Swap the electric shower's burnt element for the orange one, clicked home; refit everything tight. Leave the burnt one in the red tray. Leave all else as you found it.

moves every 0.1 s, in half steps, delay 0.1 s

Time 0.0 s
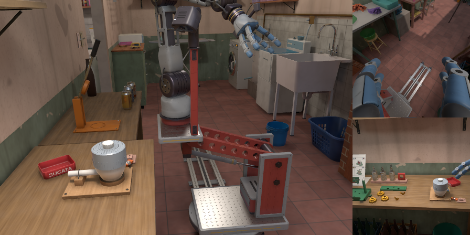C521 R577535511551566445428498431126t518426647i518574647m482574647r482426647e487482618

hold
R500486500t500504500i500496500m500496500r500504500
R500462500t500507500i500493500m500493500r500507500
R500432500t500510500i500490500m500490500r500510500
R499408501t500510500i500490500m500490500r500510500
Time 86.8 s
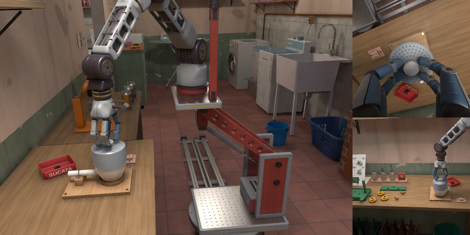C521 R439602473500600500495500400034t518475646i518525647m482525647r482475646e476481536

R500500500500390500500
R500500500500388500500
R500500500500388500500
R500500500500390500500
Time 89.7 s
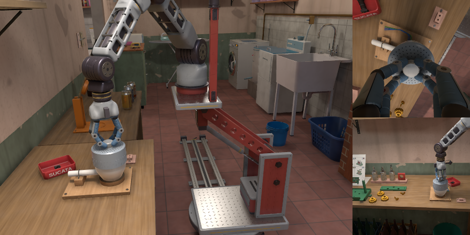C521 R439604473500600500597500525012t519486645i518514646m482514645r482485646e476482535

R500498500500610500500t499511495m500483493r500519492
R500498500500610500500r500518492
R500500500500610500500m500484493
R500500500500612500500
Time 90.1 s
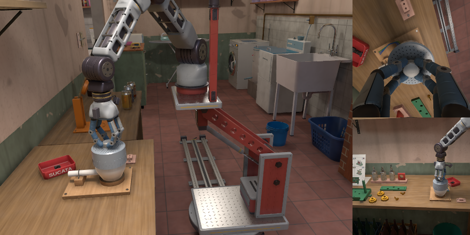C521 R439604473500600500586500450012t519486645i518514646m482514645r482485646e476482535

R500500500500612500500
R500500500500610500500
R500500500500610500500
R500500500500610500500
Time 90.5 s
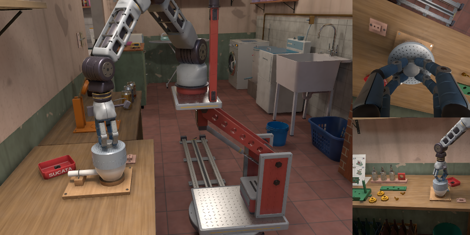C521 R439604473500600500525500403012t519486645i518514646m482514645r482485646e476482535

R500500500500610500500i501483492m501484493r501518492
R500500500501610499500i501483492m501484493r501518492
R500500500501610499500
R501500501500612500500
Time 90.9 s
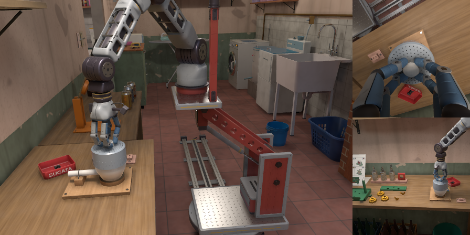C521 R439604473500600500450500414012t519486645i518514645m482514645r482485646e475482535

R501500501500612500500
R501500501500610500500
R500500500500610500500t499513494i501479490m501480491r501521490
R500500500500610500500t499512495i501481491m501482492r501519491
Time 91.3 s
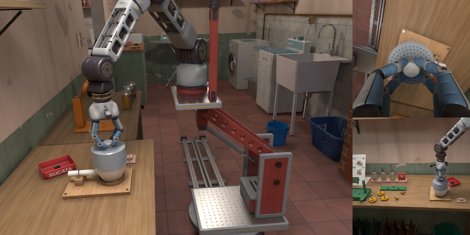C521 R439604473500600500403500475012t519486645i518514645m482514645r482486646e475482535

R500500500500610500500t499513494i501479490m501480491r501521490
R500500500500610500500t499511495i501482492m501483493r501518492
R501500499500610500500i501482492m501483493r501518492
R501500499500612500500i501482492m501483493r501518492
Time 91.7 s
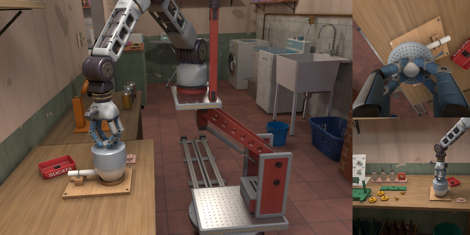C521 R439604473500600500414500550012t519486645i518514645m482514645r482486646e475482535

R500500500500612500500
R500500500500610500500t499513494i501479490m501480491r501521490
R500500500500610500500t499512495i501481492m501482492r501519491
R501500499500606500500t499511495i501482492m501483493r501519492
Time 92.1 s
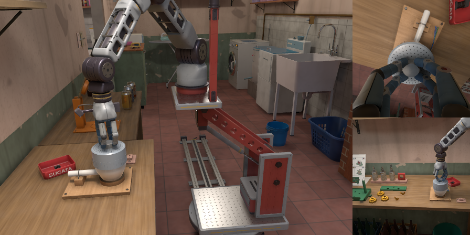C521 R439604473500600500475500597012t519486645i518514645m482514645r482486646e475482535

R501500499500588500500i501482492m501483493r501519492
R500500500500566500500i501482492m501483493r501518492
R500500500500536500500t499513494i501479490m501480491r501521490
Rt499512495i501481491m501482492r501519491
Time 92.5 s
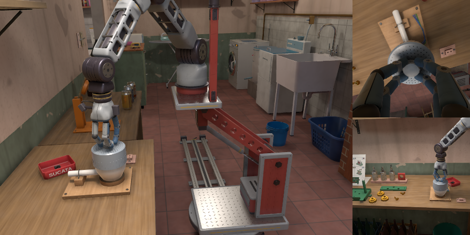C521 R439604473500600500531500595012t519486645i518514645m482514645r482486646e476482535

R501498499500502500500t499511495i501482492m501483493r501519492
Ri501482492m502483493r502519492
Rt499512495i502480491m502482492r502520491
Rt499510496i501484493m501485494r501516493
Rt500503499i500494498m500495498r500506498
R500496500t500499500i500501500m500501500r500499500
hold
R500496500t500499500
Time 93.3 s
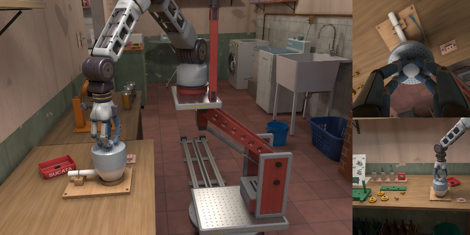C521 R439604473500600500533500594015t519485646i518516646m482516646r482484646e476482535

R500494500i500501500m500501500r500499500
R500492500500496500500t500497500i500503500m500503500r500497500
R500494500500480500500t499492500i500507500m500507500r500493500
R500498500500458500500t499490500i500509500m500509500r500491500
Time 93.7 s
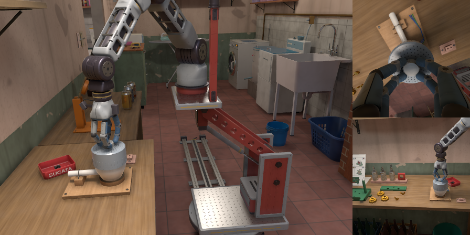C521 R439603473500600500528500596022t519481646i518519646m482519646r482481646e476481536

R500500500500430500500t499494500i500507500m500506500r500494500
R500500500500410500500i500503500
R500500500500400500500
R500502500500398500500
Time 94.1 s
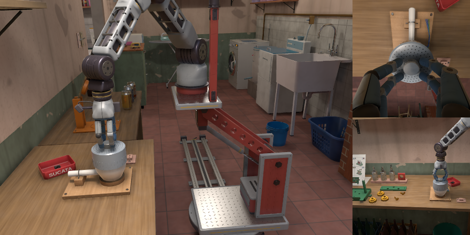C521 R439603473500600500470500596035t518475646i518525646m482525646r482475646e476481536

R500502500500398500500
R500500500500398500500
R500500500500398500500t500500501m500500501
R500500500500398500500
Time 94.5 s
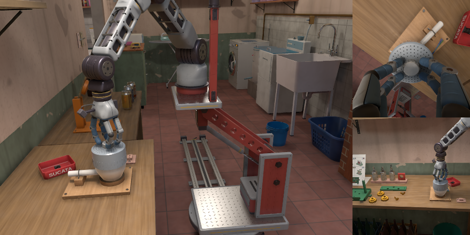C521 R439603473500600500419500559035t518475646i518525646m482525646r482475646e476481536

R500500500500396500500
R501500501500400500500
R501500501500418500500
R500500500500440500500
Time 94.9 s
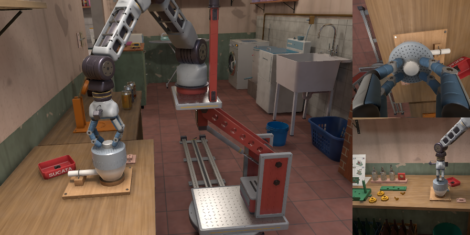C521 R439603473500600500401500486035t518475647i518525646m482525647r482475646e476481536

R499500499500466500500
R500500500
hold
hold
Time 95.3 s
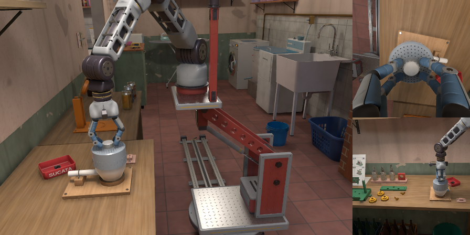C521 R439603473500600500404500471035t518475647i518525646m482525647r482475646e476481536

R500504500t500503500m500498500r500501501
R500508500t500506500i500496501m500494500r500505501
Ri500492500m500491499r500508500
Rt500506500i500489501m500494500r500506500
Rt500506500i500495500m500495500r500506500
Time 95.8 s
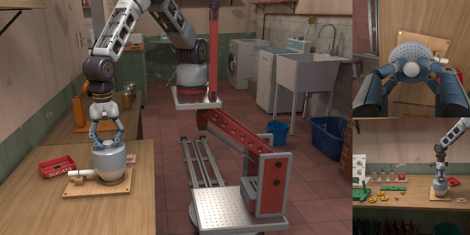C521 R439604473500600500404500472025t518480647i518521647m482519647r482480647e476482535

Ri500495500m500496500r500505500
Rt500506497i500491496m500491496r500510496
R500500500500504500500t500511494i500482492m500482492r500517492
R500500500500522500500t500512494i500481491m500482492r500517492
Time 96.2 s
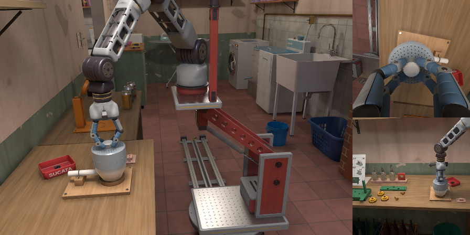C521 R439604473500600500404500472016t518484647i518516647m482516646r482485646e476482535

R500498500500546500500i500483493r500515494
R500498500500574500500t500513494i500480491m500480491r500518492
R500498500500598500500t500514494i500479490m500479490r500520491
R500498500500608500500
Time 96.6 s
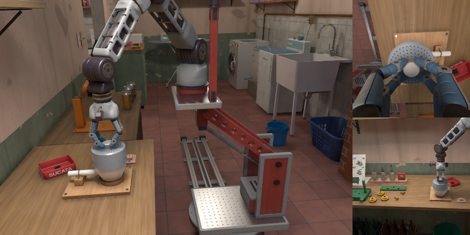C521 R439604473500600500401500511014t519485645i518515646m482515645r482486646e476482535

R500498500500610500500i500479490
R500498500500612500500
R500498500500608500500
R500498500500590500500
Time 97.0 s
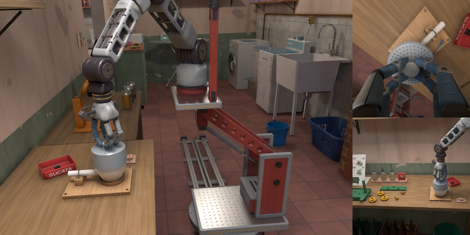C521 R439605473500600500437500578013t519486645i518515646m482514645r482486646e475482535

R500498500500566500500t499515494i500478490m500478490r500521490
R500498500500536500500t499517492i500476488m500475488r500523488
R501498499500514500500t499518491i500474486m500473486r500526486
Ri500473486m500472486r500527486
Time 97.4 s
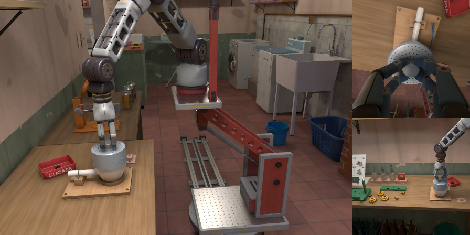C521 R439605473500600500472500596011t519486645i518514645m482514645r482486645e475482535

Ri500474486m500473486r500526486
R500498500500504500500t499517492i500475487m500474487r500525487
R500498500500518500500
R500498500500532500500
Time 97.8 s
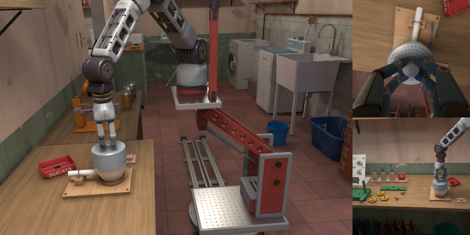C521 R439605473500600500474500596011t519487645i518514645m482514645r482486645e475482535

R501498499500538500500
R501498499500538500500
R500498500500526500500t499515492m500475487r500524487
R500498500500516500500t499515493i500476488m500476488r500523488
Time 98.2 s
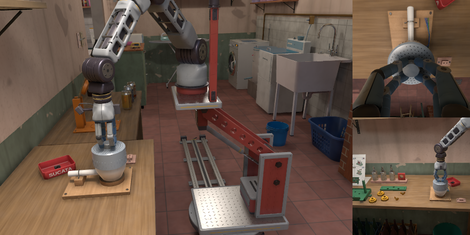C521 R439605473500600500495500600010t519487645i518514645m482514645r482487645e475482535

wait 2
R500496500t499514493i500477488
Rt499505497i500488494m500487494r500512494
R500494500t499487501i500509500m500509500r500490500
Rt499474501i500525501m500524501r500475501
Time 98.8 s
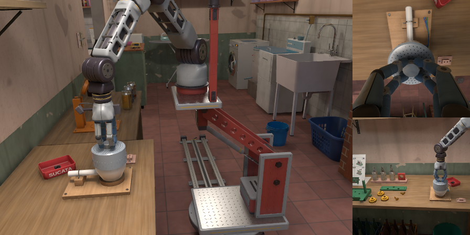C521 R439605473500600500496500600013t519485645i518514645m482515645r482486645e475482535

R501492499t499473501i500528501m500528501r500472501
R501492501t500482501i500523501m500522501r500478501
R501480501499502501500t500494500i500509500m500509500r500491500
R501464504496498504500
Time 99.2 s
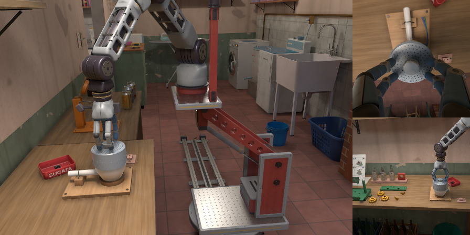C521 R439602473500600500500500600067t519459646i518541647m482541646r482459647e476480536

R510448518484488512500t500501500i500499500
R522442536472480523500
R534440555463472531500
R537444564460468533500
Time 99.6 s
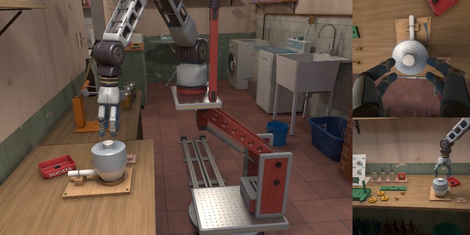C521 R443591479487597481486517598065t519460646i518541647m482541646r482459646e485465549

R534454558463472528500
R526466544472480520500
R513484523487490512500
R504494510496496504500
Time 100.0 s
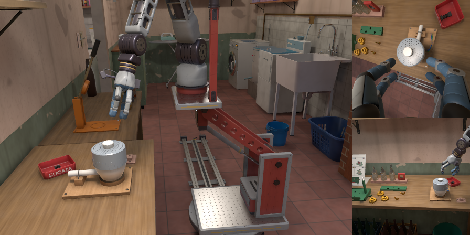C521 R448583488477588460468532589065t519460646i518541647m482541646r482459646e492454564

hold
R500500500500500500500
hold
hold
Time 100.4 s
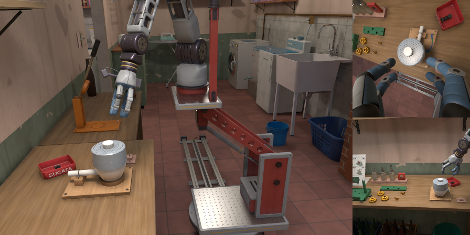C521 R448583488477588459467532589065t519460646i518541647m482541646r482459646e492454564

hold
hold
hold
hold
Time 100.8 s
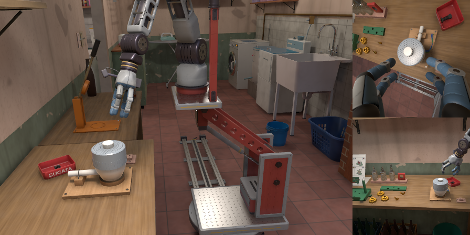C521 R448583488477588459467532589065t519460646i518541647m482541646r482459646e492454564

hold
hold
hold
hold
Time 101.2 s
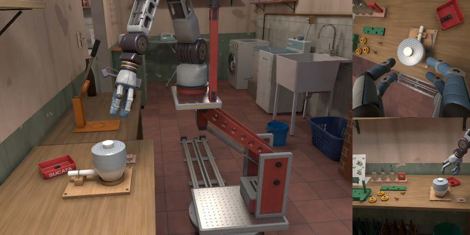C521 R448583488477588459467532589065t519460646i518541647m482541646r482459646e492454564

done
